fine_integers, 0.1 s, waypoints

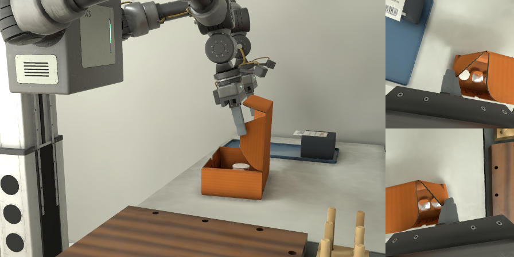R 553 -91 190, 26 0 -97, -1 -100 0, 0. L 556 208 188, 25 0 -97, -1 -100 0, 0. Base. Camera 679 -1144 410, -23 95 -20, 97 23 0
55294,-9071,18972,31145,-206,4047,0,55593,20803,18832,31136,-199,4031,0,0,0,0

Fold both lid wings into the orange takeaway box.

59686,-11108,19372,31072,-225,4256,35,58233,22666,19232,31140,-208,4030,15,-3,0,-4
